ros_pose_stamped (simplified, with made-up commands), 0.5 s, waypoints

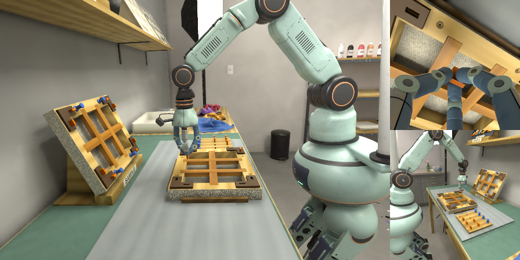R 492 86 124, -1 -1 -100, 0 -100 1, 5, tips 0 -12 147, 9 5 147, -9 5 147. Base. Camera 418 848 398, 5 -97 -26, -100 -5 -4
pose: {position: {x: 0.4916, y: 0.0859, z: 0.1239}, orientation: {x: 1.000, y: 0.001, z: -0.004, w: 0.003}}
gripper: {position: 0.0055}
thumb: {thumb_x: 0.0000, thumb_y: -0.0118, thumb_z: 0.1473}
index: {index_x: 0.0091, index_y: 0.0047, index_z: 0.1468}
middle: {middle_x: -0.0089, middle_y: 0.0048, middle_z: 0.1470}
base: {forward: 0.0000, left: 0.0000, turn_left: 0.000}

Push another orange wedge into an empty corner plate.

pose: {position: {x: 0.5202, y: 0.1739, z: 0.1030}, orientation: {x: 1.000, y: 0.001, z: -0.002, w: 0.000}}
gripper: {position: 0.0000}
thumb: {thumb_x: 0.0000, thumb_y: -0.0093, thumb_z: 0.1461}
index: {index_x: 0.0026, index_y: 0.0026, index_z: 0.1435}
middle: {middle_x: -0.0023, middle_y: 0.0022, middle_z: 0.1440}
base: {forward: -0.0001, left: 0.0000, turn_left: 0.000}
